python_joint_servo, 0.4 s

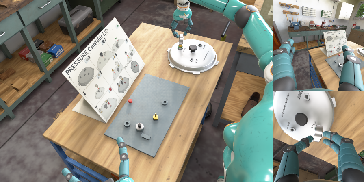R joints 85 83 -53 58 -90 100 140, 529 -555 985, -1 0 -100, 81 59 -1, 26, tips 0 -23 146, 12 20 146, -12 20 146. L joints 25 54 40 142 73 -63 105, 451 288 1182, 88 -47 -7, -47 -88 2, 126, tips 0 75 145, 12 -74 147, -12 -74 147. Torso joints 435. Base. Camera 211 446 1709, 35 -56 -75, -88 -47 -7
right.servo_j([1.489, 1.447, -0.926, 1.016, -1.571, 1.747, 2.446])
right.gripper.move(0.026)
right.move_thumb(0.000, -0.023, 0.146)
right.move_index(0.012, 0.020, 0.146)
right.move_middle(-0.012, 0.020, 0.146)
left.servo_j([0.433, 0.948, 0.706, 2.470, 1.276, -1.094, 1.841])
left.gripper.move(0.126)
left.move_thumb(0.000, 0.075, 0.145)
left.move_index(0.012, -0.074, 0.147)
left.move_middle(-0.012, -0.074, 0.147)
torso.move(0.435)
base.move(0.000, 0.000, 0.000)

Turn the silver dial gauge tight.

right.servo_j([1.491, 1.445, -0.921, 1.015, -1.577, 1.756, 1.517])
right.gripper.move(0.032)
right.move_thumb(0.000, -0.025, 0.145)
right.move_index(0.012, 0.024, 0.146)
right.move_middle(-0.012, 0.024, 0.146)
